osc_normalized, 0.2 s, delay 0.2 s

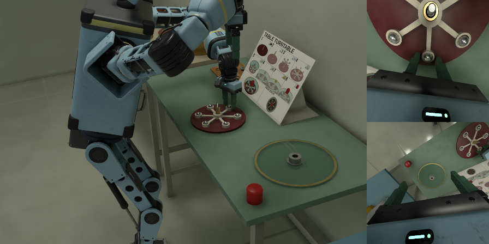R 396 -318 463, 0 0 -100, 0 100 0, 110. L 452 100 37, 0 -1 -100, -55 83 0, 40. Base. Camera 169 -1629 976, 4 86 -50, 99 -8 -7

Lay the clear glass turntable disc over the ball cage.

[0.000, 0.000, 0.000, 0.000, 0.000, 0.000, -1.00, -0.003, 0.000, 0.178, -0.010, -0.009, 0.000, 0.28, 0.000, 0.000, 0.000]
